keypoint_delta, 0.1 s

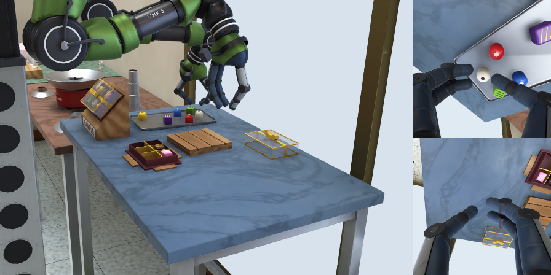R 54 289 1048, 0 100 0, -75 0 66, 12, tips 0 -15 145, 12 14 147, -12 14 147. L -22 429 1519, 12 99 3, -96 11 27, 24, tips 0 21 129, 12 -20 131, -12 -20 130. Base. Camera 490, 1 34 94, 100 -2 0

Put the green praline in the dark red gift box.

R500500500497500503504500497t500500500i500500500m500500500 L495504565476497498465506493t500500500i500500500m500500500 B500500500
